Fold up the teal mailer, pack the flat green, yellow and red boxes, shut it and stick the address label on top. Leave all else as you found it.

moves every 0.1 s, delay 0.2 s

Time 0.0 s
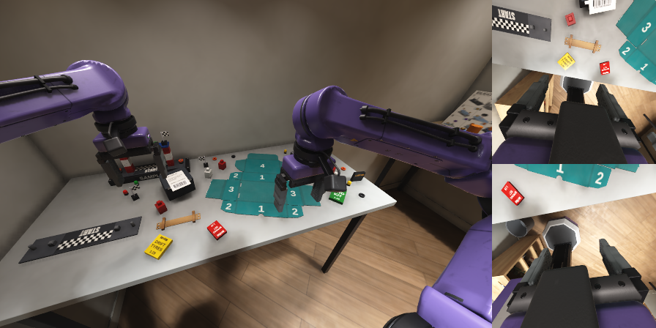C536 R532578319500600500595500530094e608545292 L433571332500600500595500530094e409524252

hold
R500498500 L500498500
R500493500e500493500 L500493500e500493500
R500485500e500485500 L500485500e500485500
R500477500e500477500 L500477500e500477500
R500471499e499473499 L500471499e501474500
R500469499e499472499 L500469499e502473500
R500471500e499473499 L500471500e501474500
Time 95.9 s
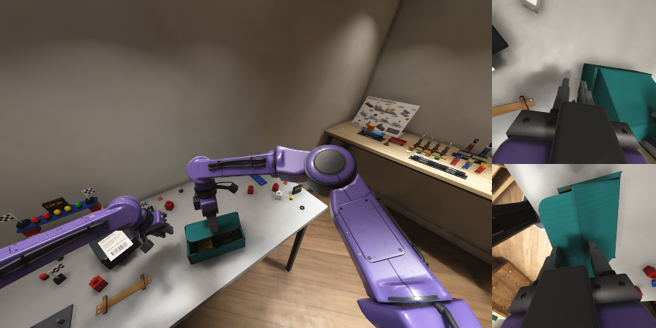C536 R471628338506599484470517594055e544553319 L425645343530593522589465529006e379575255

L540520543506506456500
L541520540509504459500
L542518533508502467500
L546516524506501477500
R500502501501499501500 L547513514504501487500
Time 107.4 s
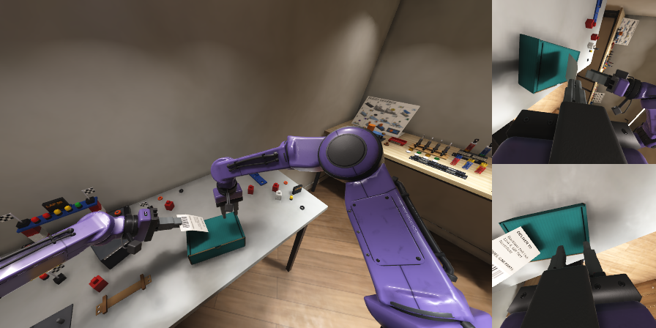C536 R484633353500600500594500533036e548540313 L446627339579549537545413521000e373576244

L538516511501504497500
L525511508
L512506504501499499500
hold
hold
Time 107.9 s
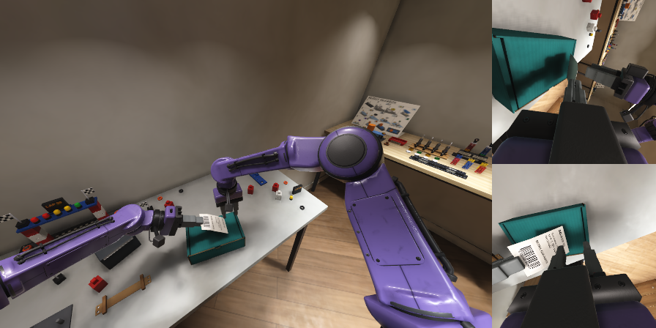C536 R484633353500600500594500533036e547540313 L460632343584546530543411515000e380581255

hold
hold
R499511499 L499511500500500499500
R498523497 L497521499
R496533497 L494529498501500498500
R495535498 L492527498501500497500
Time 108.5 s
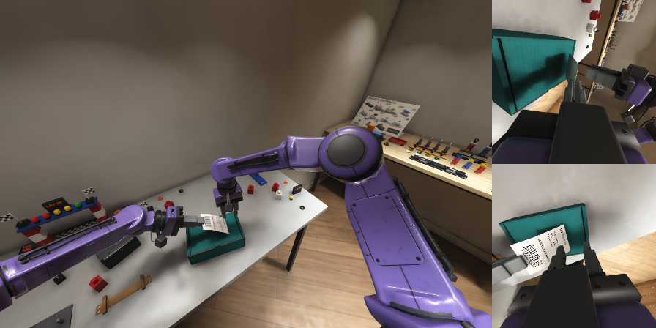C536 R484635353500600500594500533036e546541314 L460634344584545530542411515000e380583255

R496533499 L490525497
R497529498 L491521496
R499522499 L494513497
R500517499
R500511500
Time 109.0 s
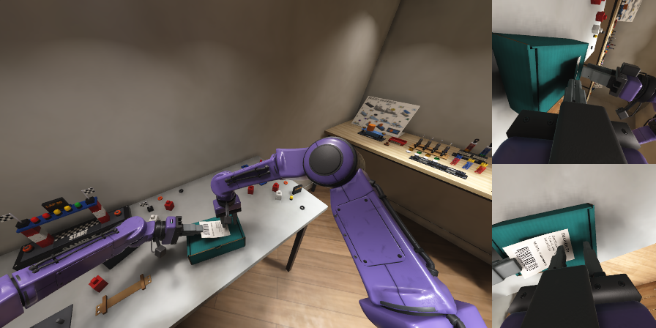C536 R482649351501600500594500533036e542548316 L457645342585542530540409514000e380590254

R500508500 L500500500500500500514
L499499500
R501505500500500500500 L496497500
L486493497
R501503500 L477490493
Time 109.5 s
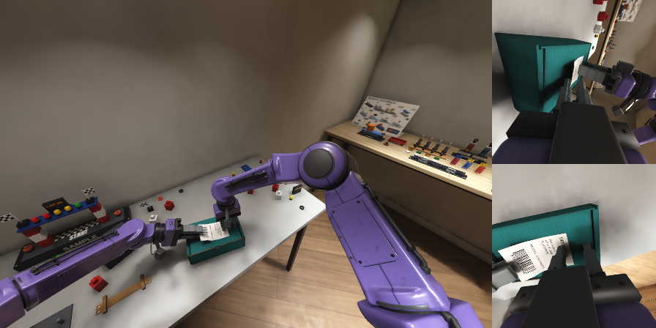C536 R482652352500600500594500533036e541549317 L456646343585542531540409514014e380590254

R500496500 L472488491500500501500
R495488498e499494500 L474487490
R481480493e491493497 L469483489499501503500
R469480489 L459476485498501504500
R462491485 L448472480497500507500
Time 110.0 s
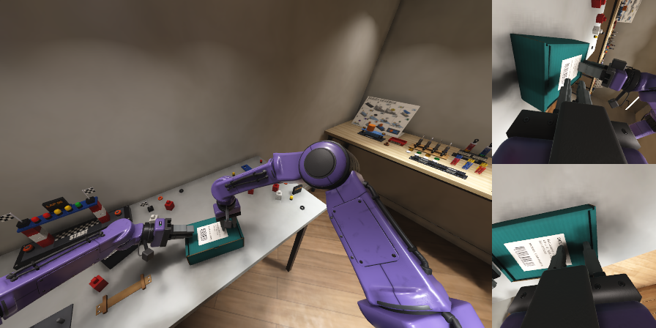C536 R481651351500600500594500533036e541548316 L448642339585543531540410514014e376586247

R463503486 L443470476496500510540e486477466
R473513490 L443471474495500514540e488477464
R487517496 L448474474494501517540
R497517499 L460480479494500516539
R501513500 L473486485495500512500
